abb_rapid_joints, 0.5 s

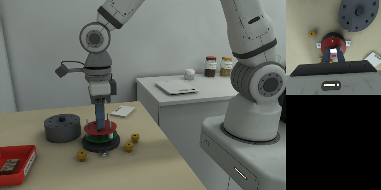R joints 10 18 120 0 41 -9, 488 -78 65, 0 0 -100, -2 -100 0, 21. Torso joints 484. Base. Camera 552 519 343, -28 -90 -32, -96 29 1
MoveAbsJ [10.2,18.5,120.4,-0.1,41.0,-9.1], vmax, fine, tool0;
g_MoveTo 20.8;
Set_torso [484.4];
Set_base [0.0,0.0,0.0];

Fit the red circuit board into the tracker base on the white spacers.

MoveAbsJ [10.2,19.2,120.6,-0.1,40.1,-9.0], vmax, fine, tool0;
g_MoveTo 10.9;
Set_base [0.1,0.0,0.0];
